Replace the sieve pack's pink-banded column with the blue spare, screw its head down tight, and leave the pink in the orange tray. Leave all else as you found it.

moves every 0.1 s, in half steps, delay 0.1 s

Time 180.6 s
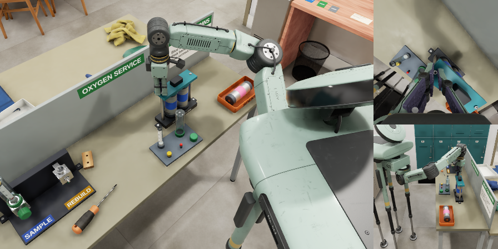C551 R486692447500600500525500597008e573654448

R500500500500618500500e503498500
R500500500500618500500e501508504
R500500500500618500500e500506503
R500500500500620500500e499504501
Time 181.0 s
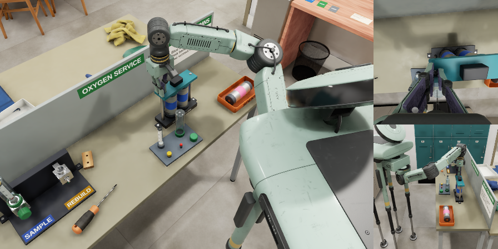C551 R486692447500600500588500548008e573654448

R500500500500620500500e503500500
R500500500500620500500e501502501
R500500500500612500516e500500500
R500500500500572500500
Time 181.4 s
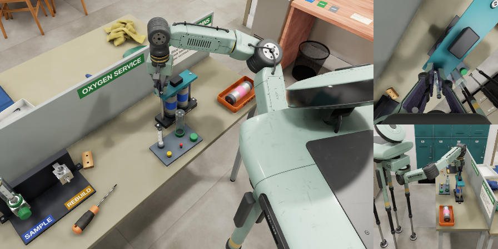C551 R486692447500600500595500468008e573654448

R499500501500532500500
hold
hold
hold
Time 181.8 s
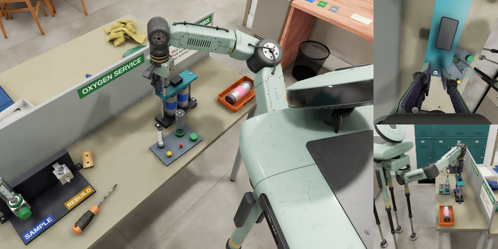C551 R486692447500600500585500447024e573654448

hold
hold
R500472497500500500528
R494446489
R474454452
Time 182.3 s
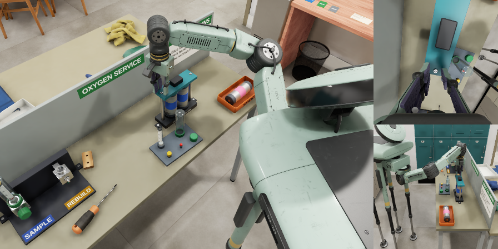C551 R485687446500600500585500447030e572652447

R452484414503500500500e443492487
R438502392504498499500e423504487
R438506389503498497500
R439506388503500497500
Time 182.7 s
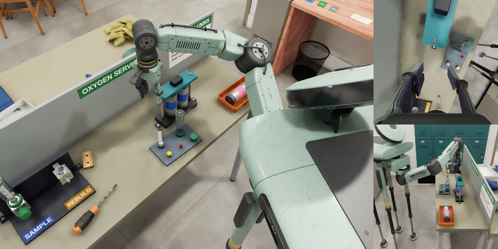C551 R474685427501600502585500447052e558651444

R438506386
R438506386503500500500
R438506389503500500500e417486447
R438506389504500499500e416488440
